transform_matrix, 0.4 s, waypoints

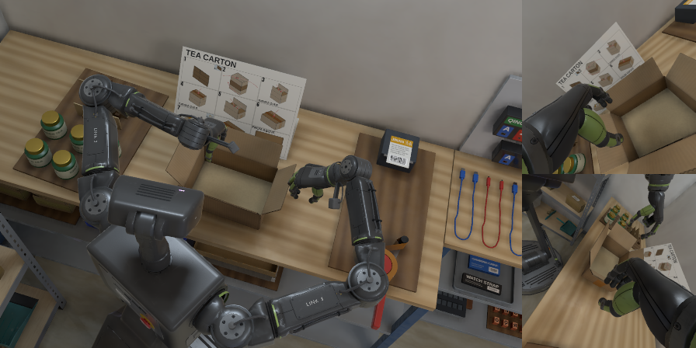R 481 -87 242, -1 0 -100, -33 94 0, 30, tips 15 24 124, 21 69 125, 4 69 125, -12 70 121, -28 72 109. L 414 201 264, 0 1 -100, -93 -37 -1, 65, tips 15 -6 125, 24 -86 125, 6 -85 125, -10 -40 66, -22 -39 59. Base. Camera -219 -421 1582, 43 30 -85, 66 -75 7
right matrix: -0.944 -0.330 -0.006 0.481 -0.330 0.944 0.002 -0.087 0.005 0.004 -1.000 0.242; gripper: 0.030; thumb: 0.015 0.024 0.124; index: 0.021 0.069 0.125; middle: 0.004 0.069 0.125; ring: -0.012 0.070 0.121; little: -0.028 0.072 0.109
left matrix: 0.372 -0.928 0.001 0.414 -0.928 -0.372 0.011 0.201 -0.010 -0.005 -1.000 0.264; gripper: 0.065; thumb: 0.015 -0.006 0.125; index: 0.024 -0.086 0.125; middle: 0.006 -0.085 0.125; ring: -0.010 -0.040 0.066; little: -0.022 -0.039 0.059
base: 0.000 0.000 0.000

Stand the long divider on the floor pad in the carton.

right matrix: -0.944 -0.330 -0.006 0.481 -0.330 0.944 0.001 -0.086 0.005 0.003 -1.000 0.242; thumb: 0.015 0.024 0.125; index: 0.021 0.069 0.126; middle: 0.004 0.068 0.125
left matrix: 0.373 -0.928 -0.008 0.381 -0.928 -0.373 0.011 0.325 -0.013 0.003 -1.000 0.264; gripper: 0.047; thumb: 0.015 -0.016 0.125; index: 0.024 -0.076 0.125; middle: 0.006 -0.076 0.126; ring: -0.010 -0.040 0.067; little: -0.021 -0.039 0.059
